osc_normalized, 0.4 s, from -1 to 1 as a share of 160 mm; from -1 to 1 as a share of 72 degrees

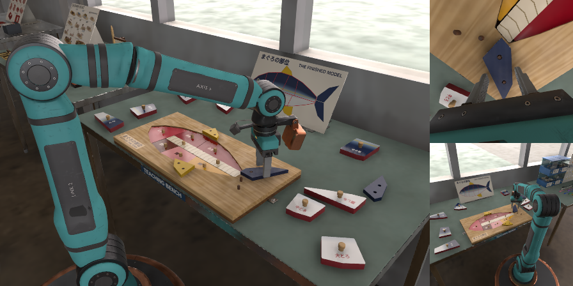R 464 -310 53, 0 0 -100, 70 71 0, 54. Base. Camera -371 -709 663, 72 49 -49, 55 -83 -3

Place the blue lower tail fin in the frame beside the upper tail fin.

[0.141, -0.307, 0.063, 0.000, 0.000, 0.083, -0.04, 0.000, 0.000, 0.000]
